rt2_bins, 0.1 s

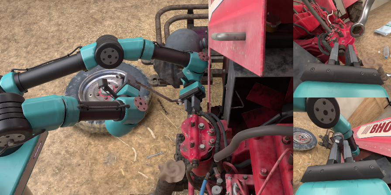R 549 256 1094, -8 100 -2, 64 7 76, 12. L 769 303 908, 9 -100 0, -79 -7 -61, 22. Camera 836 -598 1972, -18 65 -74, 98 17 -9

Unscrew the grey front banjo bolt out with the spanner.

0 128 128 128 128 128 128 255 126 128 127 131 92 127 172
